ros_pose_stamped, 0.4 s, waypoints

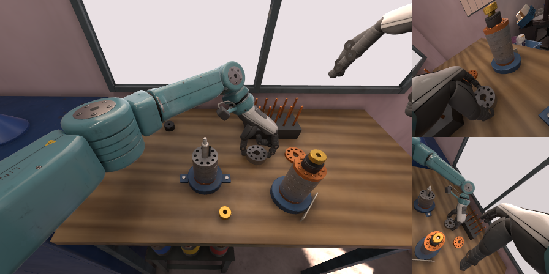R 438 -245 1124, 0 0 -100, 91 42 0, 96, tips 15 -12 123, 21 106 124, 4 106 125. L 512 -138 871, -24 2 -97, 9 100 0, 34, tips 15 -13 124, 15 -79 125, 7 -44 70. Base. Head 1 46. Camera 190 1 1266, 69 1 -72, 2 -100 0
right_pose: {position: {x: 0.4376, y: -0.2453, z: 1.1238}, orientation: {x: -0.539, y: -0.843, z: 0.000, w: 0.000}}
right_gripper: {position: 0.0960}
right_thumb: {thumb_x: 0.0150, thumb_y: -0.0120, thumb_z: 0.1231}
right_index: {index_x: 0.0212, index_y: 0.1056, index_z: 0.1242}
right_middle: {middle_x: 0.0040, middle_y: 0.1063, middle_z: 0.1253}
left_pose: {position: {x: 0.5123, y: -0.1384, z: 0.8705}, orientation: {x: -0.047, y: -0.992, z: -0.004, w: 0.121}}
left_gripper: {position: 0.0339}
left_thumb: {thumb_x: 0.0151, thumb_y: -0.0125, thumb_z: 0.1244}
left_index: {index_x: 0.0154, index_y: -0.0791, index_z: 0.1253}
left_middle: {middle_x: 0.0067, middle_y: -0.0439, middle_z: 0.0703}
base: {forward: 0.0000, left: 0.0000, turn_left: 0.000}
head: {pan: 0.017, tilt: 0.804}

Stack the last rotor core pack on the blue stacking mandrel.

right_pose: {position: {x: 0.4373, y: -0.2452, z: 1.1240}, orientation: {x: -0.538, y: -0.843, z: 0.001, w: -0.002}}
left_pose: {position: {x: 0.5126, y: -0.1390, z: 0.9287}, orientation: {x: 0.112, y: -0.987, z: 0.013, w: 0.119}}
left_gripper: {position: 0.0192}
left_thumb: {thumb_x: 0.0162, thumb_y: -0.0323, thumb_z: 0.1217}
left_index: {index_x: 0.0170, index_y: -0.0596, index_z: 0.1223}
left_middle: {middle_x: 0.0067, middle_y: -0.0439, middle_z: 0.0658}
base: {forward: -0.0007, left: 0.0000, turn_left: 0.000}
